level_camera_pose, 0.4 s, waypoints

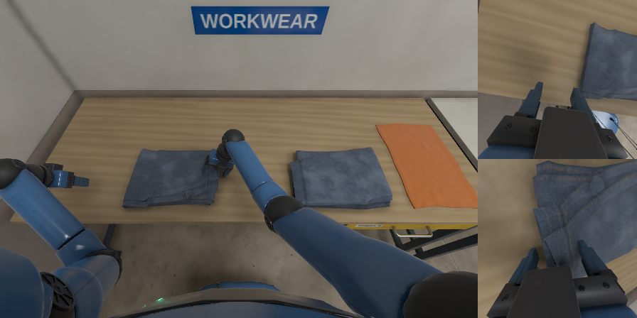R -103 782 484, -38 93 0, -93 -38 0, 80. L -551 650 360, 0 91 41, 100 0 0, 57. Base. Head 0 55. Camera 1620, 0 82 57, 100 0 0
R474696371462593500407462500080 L362663340500591541600500500057 B500500500 E500500

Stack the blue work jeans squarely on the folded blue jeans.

R474698371 E501500
